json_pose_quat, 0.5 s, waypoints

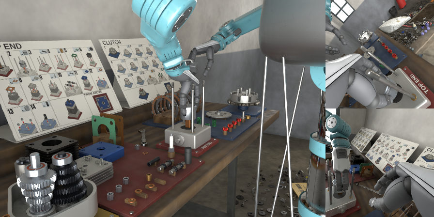R 515 -29 211, -32 39 -86, 52 84 19, 21, tips 15 29 125, 21 65 125, 4 65 125. L 409 109 115, 0 1 -100, -38 93 0, 43, tips 15 -17 124, 21 -75 125, 4 -75 125. Base. Camera -312 704 340, 80 -55 -23, -57 -82 -1
{"right": {"position": [0.515, -0.029, 0.211], "rotation": [0.213, -0.240, -0.934, -0.154], "gripper": 0.021, "thumb": [0.015, 0.029, 0.125], "index": [0.021, 0.065, 0.125], "middle": [0.004, 0.065, 0.125]}, "left": {"position": [0.409, 0.109, 0.115], "rotation": [0.003, -0.192, 0.981, 0.003], "gripper": 0.043, "thumb": [0.015, -0.017, 0.124], "index": [0.021, -0.075, 0.125], "middle": [0.004, -0.075, 0.125]}, "base": [0.000, 0.000, 0.000]}

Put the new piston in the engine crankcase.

{"right": {"position": [0.516, -0.029, 0.211], "rotation": [0.211, -0.241, -0.935, -0.154], "thumb": [0.016, 0.029, 0.124]}, "left": {"position": [0.410, 0.108, 0.103], "rotation": [0.000, -0.192, 0.981, -0.001], "gripper": 0.028, "thumb": [0.017, -0.044, 0.117], "index": [0.020, -0.057, 0.121], "middle": [0.004, -0.065, 0.122]}}
